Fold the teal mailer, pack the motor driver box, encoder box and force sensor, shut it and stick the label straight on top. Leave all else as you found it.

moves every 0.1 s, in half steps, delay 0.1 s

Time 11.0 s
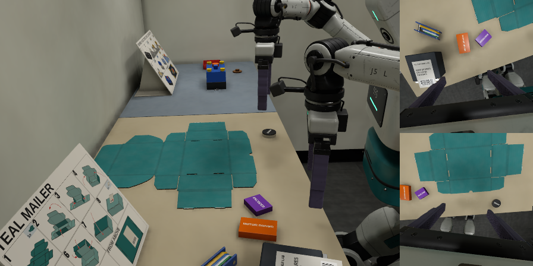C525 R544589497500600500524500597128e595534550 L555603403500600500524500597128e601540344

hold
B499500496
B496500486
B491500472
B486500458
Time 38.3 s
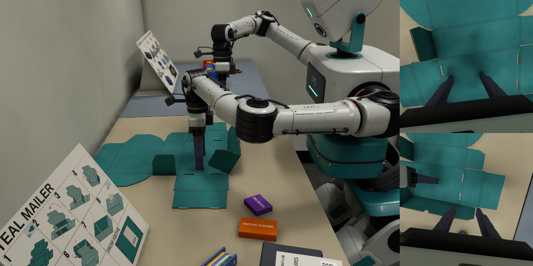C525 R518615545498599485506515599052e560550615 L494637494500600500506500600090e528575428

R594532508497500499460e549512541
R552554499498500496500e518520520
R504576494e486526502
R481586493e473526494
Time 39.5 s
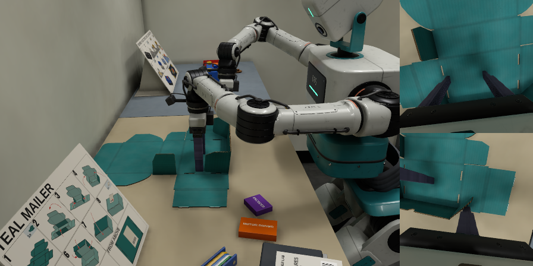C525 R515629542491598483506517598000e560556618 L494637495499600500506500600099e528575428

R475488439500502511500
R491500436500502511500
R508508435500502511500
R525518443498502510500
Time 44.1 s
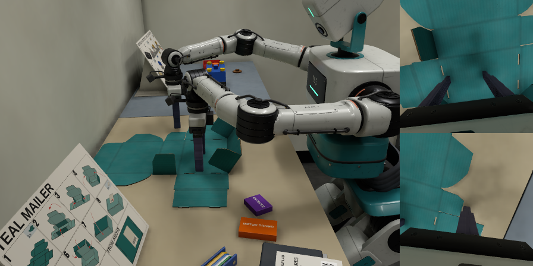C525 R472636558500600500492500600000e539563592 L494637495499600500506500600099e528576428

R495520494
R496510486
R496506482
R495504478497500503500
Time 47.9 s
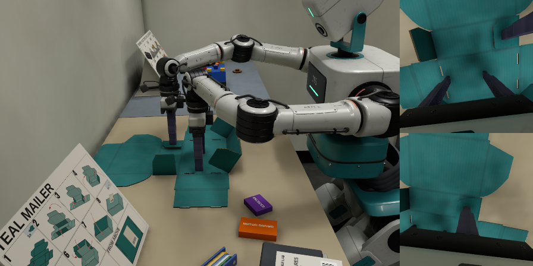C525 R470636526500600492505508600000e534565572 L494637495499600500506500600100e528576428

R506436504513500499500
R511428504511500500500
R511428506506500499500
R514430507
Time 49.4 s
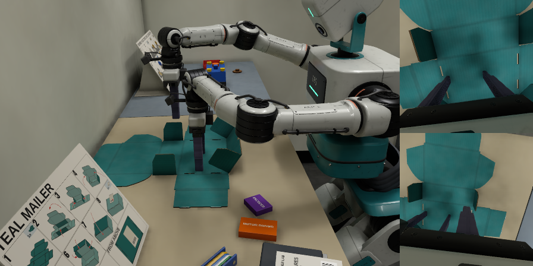C525 R475612528500600500505500600000e537553569 L494637495499600500506500600100e528576428

R500502509500534500540 L496534502497500499500
R501500517500566500540 L493540499496500500500
R501500522499576498540
R500502520499576498540
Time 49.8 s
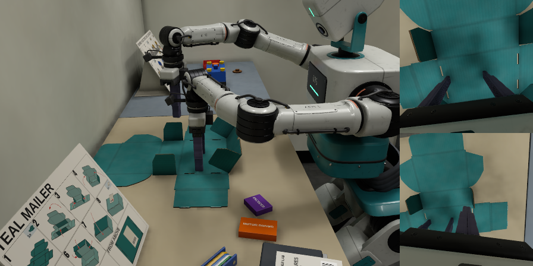C525 R475612530499600500536500593010e537552571 L494637495499600500506500600100e528576429

R500502520499578498540e511482515 L493540499
R501500522499578498540 L493540499496500500500
R500500520500578500540
R499504518499576498540
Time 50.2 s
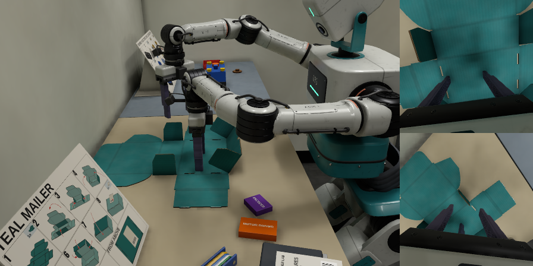C525 R476611535500600500582500557090e539549574 L494638495500600500506500600100e528576429

R493510514498568496528
R486520508499560494500
R486540504501550493500
R488558503502540495500
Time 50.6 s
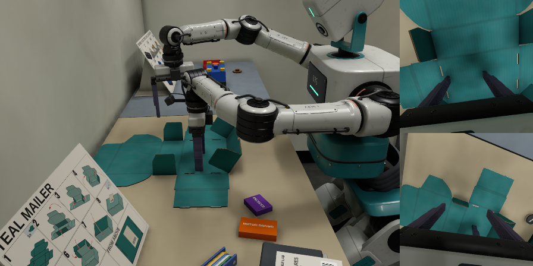C525 R476613537502600500599498511128e539549575 L494638495500600500506500600100e528576429

R495570502500524496500
R498570501
R507546501500500496500
R518514501500500496500
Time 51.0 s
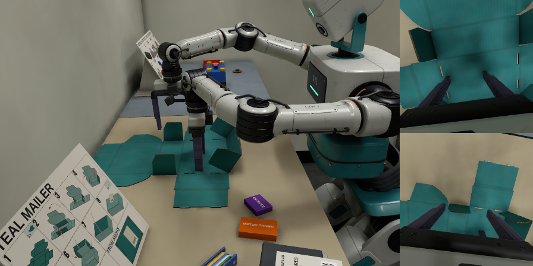C525 R476627537505600500600495496128e537555575 L494638495500600500506500600100e528576429

R526486499499500494500
R532470499499500492500
R542470496499500487500e514474511
R549474498500498485500
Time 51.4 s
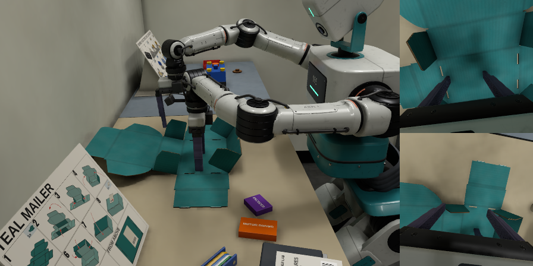C525 R481622537508600499600492495128e538553578 L494638495500600500506500600100e528576429

R556484497501498487500
R558494498500498489500
R561504499500498489500
R561512499
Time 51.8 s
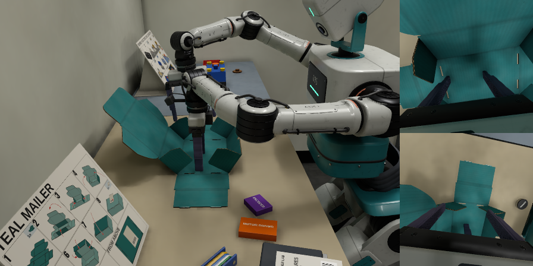C525 R492616537510599499599490496128e542546583 L494638495500600500506500600100e528576429

R558522498
R552530499500498491500
R531532501501498502500e513492520
R510532502500500509500e514490516
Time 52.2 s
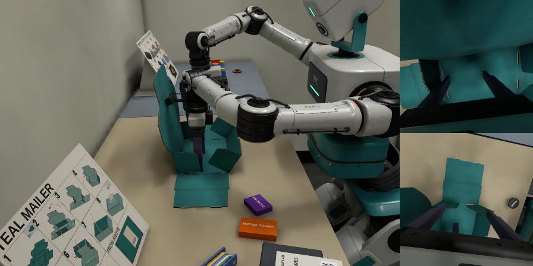C525 R503618536509600500599491496127e547543590 L494638495500600500506500600100e528576429

R490524502501500506500
R475518503502498504500 L493536499
R469518503502498504500 L497514499497498499500
R470520502502500504500 L502492499500496500500e502484495
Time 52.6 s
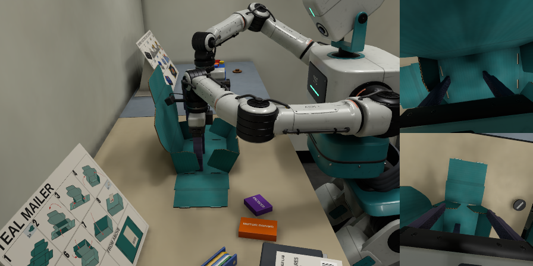C525 R501618536501600500600499496128e549541592 L494637495500600500506500600100e528576429

R482520504 L502486499e502484495
hold
hold
hold
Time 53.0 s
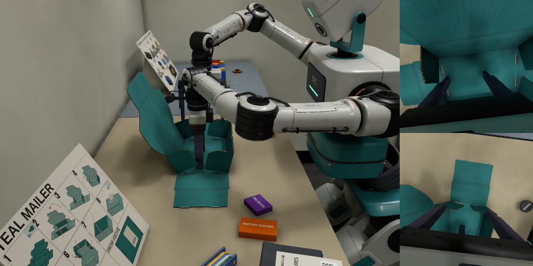C525 R497618536497600500600503496128e549541592 L494636495500600500504500600100e528574428

R503520503501498493460 L501452497500500500465
R503520503501498493460 L506404493
R505520502501500493460 L506388480
R505522502501500493460 L505404458e515450476
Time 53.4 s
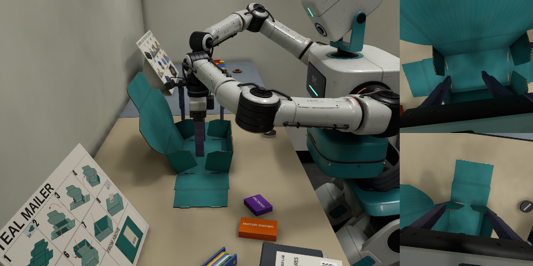C525 R497618536497600500600503496113e549541592 L496622494499600500504500600083e528569428

R503522503500500496460 L500436426e524458446
R503524503 L496468399e531470423
R503528503 L495488386e533488417
R503532503 L495496386e536504418
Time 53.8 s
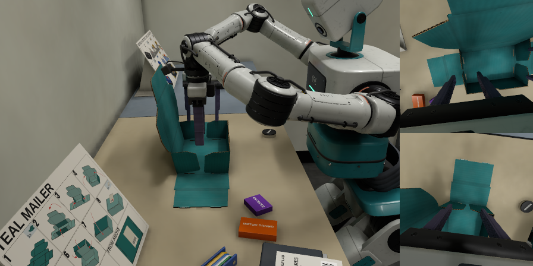C525 R497619536498600499600502496077e549541592 L496609476499600500504500600065e534560417

R499524503 L495504386e536514425
L492514385499502498500e540518427
L491536392499506498500
L491556401497510499500
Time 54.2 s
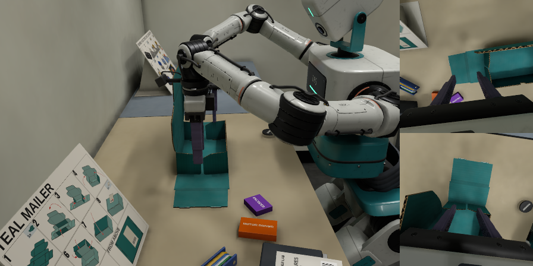C525 R498620536500600499600500496063e548542592 L495611451499600501505499600065e542562399

L489570406497512499500
L489574411499512498500
L492570418500510500500
L493560431498508501500
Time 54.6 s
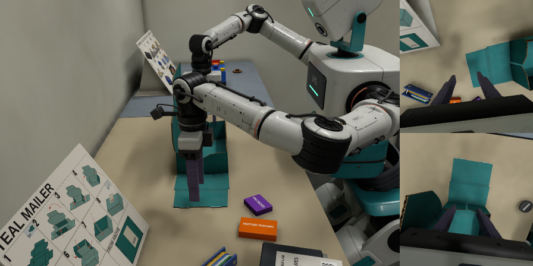C525 R498620536500600499600500496063e548542592 L493625431500600501514499599065e550571387

L494538457498506501500
L495516480
L496506495
hold
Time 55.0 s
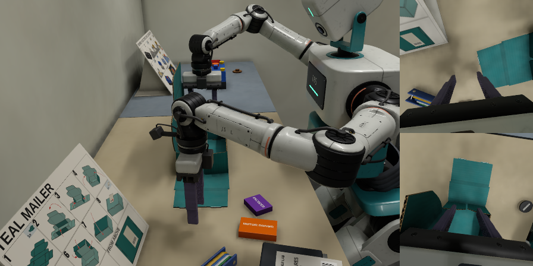C525 R498620536500600499600500496063e548542592 L492632423500600500518500598065e555575383

L498502501
hold
L498504501e502494499
L497524503494500501500e495496504
L497542508489500500500
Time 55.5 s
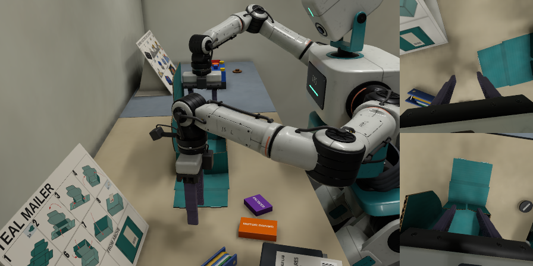C525 R498620536500600499600500496063e548542592 L492633423499600499517501598065e555574383

L498534514
L499514518
L499506518
L498506514499502503500
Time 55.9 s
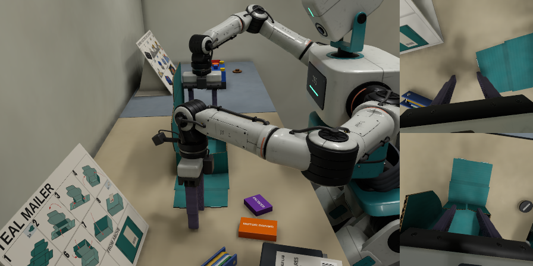C525 R498620536500600499600500496063e548542592 L492638425499600495517505598064e553575384

L497502512503502516500
L497500512507502534500
L499496512512504556500
L500494511514500566500
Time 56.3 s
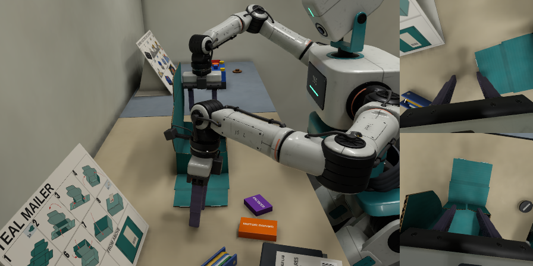C525 R498620536500600499600500496063e548542592 L492637425481598496517507598063e558576380

L511496510513476543500
R498522501502500499500 L517500510512456512500
L511500510517470488500
L502496510522492477500
